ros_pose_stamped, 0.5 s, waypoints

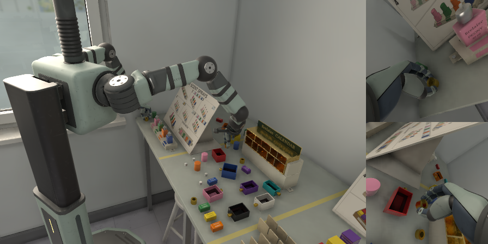R 524 -402 81, 0 0 -100, 86 51 0, 16, tips 13 25 104, 21 54 105, 5 53 105, -8 34 51. L 593 189 19, 0 -1 -100, -97 26 0, 17, tips 12 -24 104, 20 -53 106, 5 -53 104, -9 -34 51. Base. Camera -420 -781 708, 74 50 -46, 57 -82 2
right_pose: {position: {x: 0.5240, y: -0.4021, z: 0.0809}, orientation: {x: -0.495, y: -0.869, z: 0.001, w: 0.000}}
right_gripper: {position: 0.0163}
right_thumb: {thumb_x: 0.0127, thumb_y: 0.0245, thumb_z: 0.1038}
right_index: {index_x: 0.0205, index_y: 0.0536, index_z: 0.1048}
right_middle: {middle_x: 0.0052, middle_y: 0.0534, middle_z: 0.1050}
right_ring: {ring_x: -0.0083, ring_y: 0.0336, ring_z: 0.0513}
left_pose: {position: {x: 0.5926, y: 0.1890, z: 0.0188}, orientation: {x: 0.608, y: -0.794, z: 0.002, w: 0.002}}
left_gripper: {position: 0.0167}
left_thumb: {thumb_x: 0.0124, thumb_y: -0.0238, thumb_z: 0.1040}
left_index: {index_x: 0.0204, index_y: -0.0534, index_z: 0.1056}
left_middle: {middle_x: 0.0054, middle_y: -0.0528, middle_z: 0.1044}
left_ring: {ring_x: -0.0088, ring_y: -0.0336, ring_z: 0.0509}
base: {forward: 0.0000, left: 0.0000, turn_left: 0.000}

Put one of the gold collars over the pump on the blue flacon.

right_pose: {position: {x: 0.4286, y: -0.3331, z: 0.1013}, orientation: {x: -0.460, y: -0.888, z: 0.001, w: 0.000}}
right_gripper: {position: 0.0017}
right_thumb: {thumb_x: 0.0138, thumb_y: 0.0387, thumb_z: 0.0994}
right_index: {index_x: 0.0191, index_y: 0.0461, index_z: 0.1027}
right_middle: {middle_x: 0.0050, middle_y: 0.0464, middle_z: 0.1025}
right_ring: {ring_x: -0.0083, ring_y: 0.0346, ring_z: 0.0478}
left_pose: {position: {x: 0.5925, y: 0.1892, z: 0.0188}, orientation: {x: 0.608, y: -0.794, z: 0.002, w: 0.002}}
left_gripper: {position: 0.0021}
left_thumb: {thumb_x: 0.0141, thumb_y: -0.0332, thumb_z: 0.1022}
left_index: {index_x: 0.0193, index_y: -0.0456, index_z: 0.1035}
left_middle: {middle_x: 0.0054, middle_y: -0.0500, middle_z: 0.1038}
left_ring: {ring_x: -0.0088, ring_y: -0.0348, ring_z: 0.0477}
base: {forward: 0.0000, left: 0.0002, turn_left: 0.000}
